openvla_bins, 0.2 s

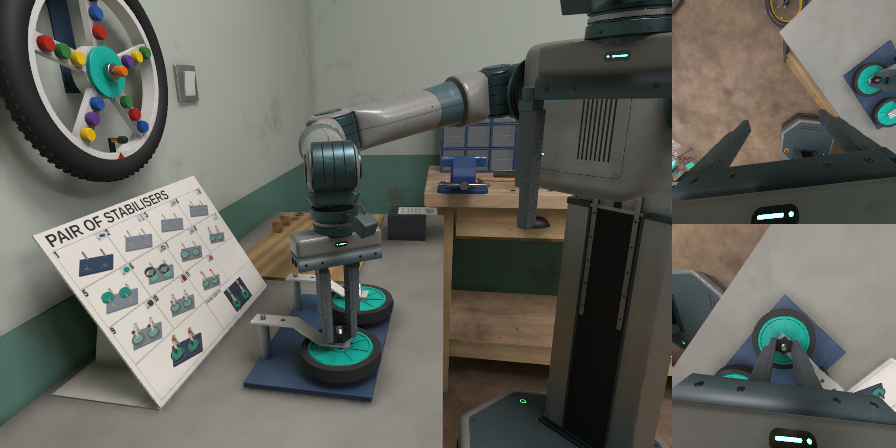R 6 167 701, 4 95 30, -94 14 -32, 28. L 250 4 420, 4 96 29, -72 -17 67, 128. Base. Camera 442, -4 -95 -29

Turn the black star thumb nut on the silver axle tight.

128 128 128 132 212 154 1 128 128 128 128 128 128 255 128 128 128
